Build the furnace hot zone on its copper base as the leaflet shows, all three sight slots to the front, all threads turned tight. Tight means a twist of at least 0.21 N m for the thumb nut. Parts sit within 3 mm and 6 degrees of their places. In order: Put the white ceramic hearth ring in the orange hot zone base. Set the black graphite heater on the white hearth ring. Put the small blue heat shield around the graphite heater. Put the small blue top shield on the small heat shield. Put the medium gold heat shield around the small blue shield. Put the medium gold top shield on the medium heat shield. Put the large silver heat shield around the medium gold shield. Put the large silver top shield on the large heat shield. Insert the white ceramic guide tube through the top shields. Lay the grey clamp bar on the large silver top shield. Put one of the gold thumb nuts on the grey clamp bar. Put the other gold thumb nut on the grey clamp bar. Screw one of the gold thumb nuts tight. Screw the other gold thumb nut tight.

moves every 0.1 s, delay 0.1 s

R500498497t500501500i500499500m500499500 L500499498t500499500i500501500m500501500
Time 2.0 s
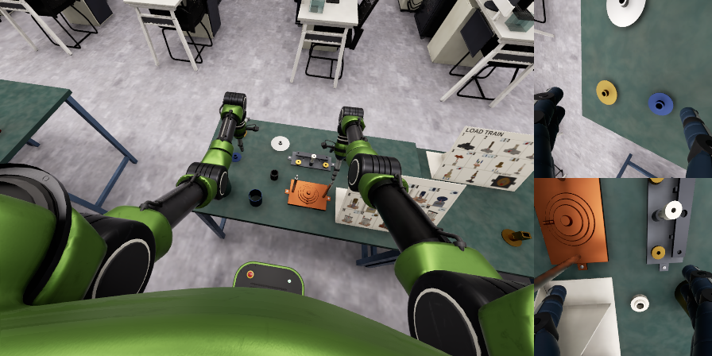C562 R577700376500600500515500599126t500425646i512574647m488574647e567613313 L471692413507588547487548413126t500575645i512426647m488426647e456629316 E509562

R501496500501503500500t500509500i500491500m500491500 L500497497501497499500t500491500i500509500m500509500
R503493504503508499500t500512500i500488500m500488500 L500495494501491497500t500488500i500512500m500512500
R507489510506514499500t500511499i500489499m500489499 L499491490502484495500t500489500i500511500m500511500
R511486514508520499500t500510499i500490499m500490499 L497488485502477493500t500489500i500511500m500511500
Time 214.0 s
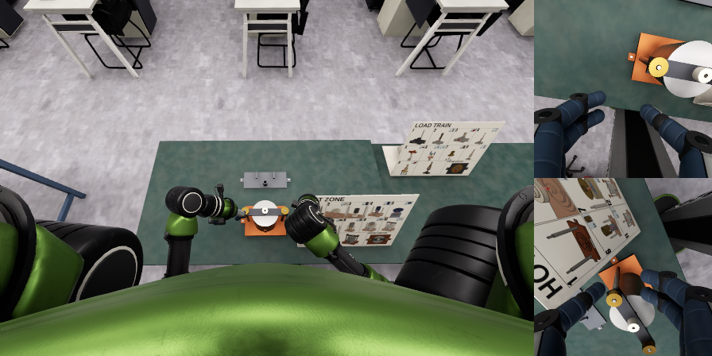C566 R529676291500600500460500408039t500471645i512528646m488527647e586644222 L466676291500600500600500509039t500528645i512473647m488472646e440643206 E500566

hold
hold
L500500499
hold
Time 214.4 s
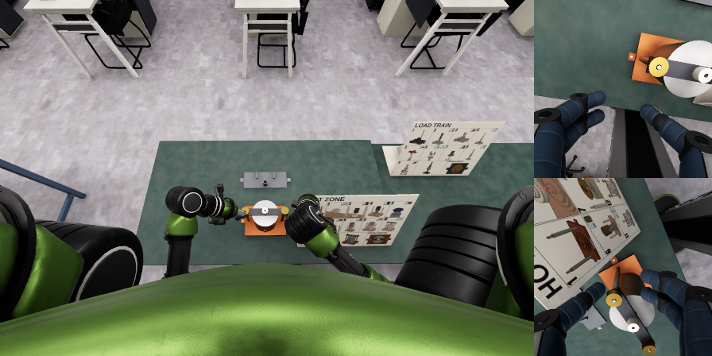C566 R529676292500600500460500408039t500471645i512528646m488527647e586644222 L466676291500600500600500509039t500528645i512473647m488472646e440643207 E500566

hold
hold
hold
hold
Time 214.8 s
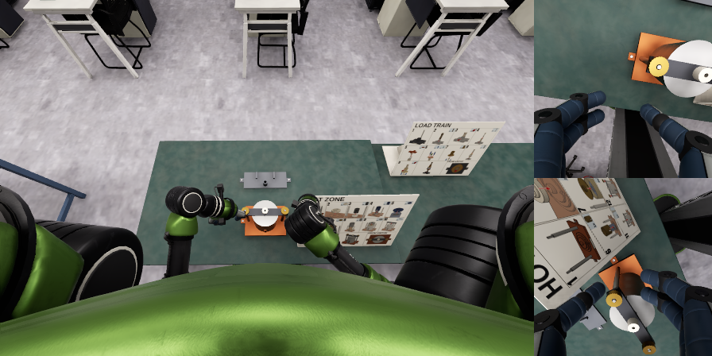C566 R529676292500600500460500408039t500471645i512528646m488527647e586644222 L466676291500600500600500509039t500528645i512473647m488472646e440643206 E500566

done
